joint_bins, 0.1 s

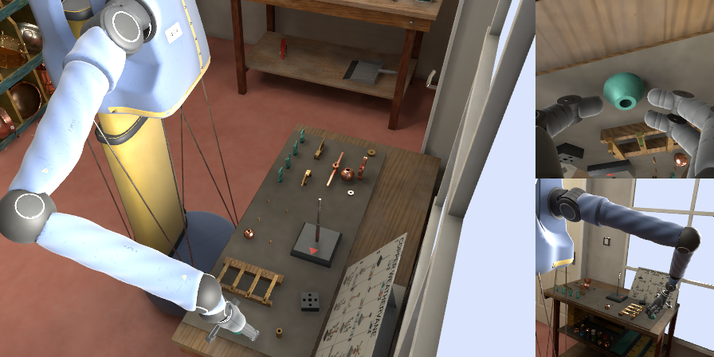R joints 35 80 -69 94 -51 11 -59, 530 -607 33, 5 39 -92, -93 35 10, 52, tips 0 -38 161, 15 37 163, -15 37 163. Torso joints 902. Base. Camera 887 -1278 1413, -24 65 -72, 95 32 -3

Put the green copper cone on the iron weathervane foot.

128 127 126 127 129 128 127 87 128 128 128 128 128 128 128 128 128 128 128 128 128
